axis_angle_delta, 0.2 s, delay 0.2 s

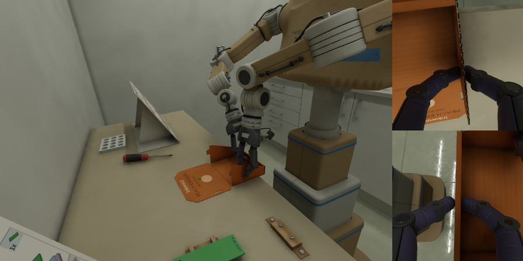R 351 -14 883, -1 56 -83, 100 2 0, 5, tips 0 -11 143, 0 11 144. L 425 72 895, 26 13 -96, 1 99 14, 0, tips 0 12 144, 0 -1 145. Base. Camera 727 529 1287, -30 -87 -40, -93 36 -10

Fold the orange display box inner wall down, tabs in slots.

right position: 0.1 0.2 3.9; rotation: 0.60 -0.32 -0.73 7.0; gripper: 0.5; thumb: 0.0 -0.1 0.0; index: 0.0 0.1 0.0
left position: 0.1 0.0 -0.1; rotation: 0.11 -0.93 0.36 0.1; thumb: 0.0 -1.8 -0.9; index: 0.0 2.5 -1.6
base: 0.0 0.0 0.0
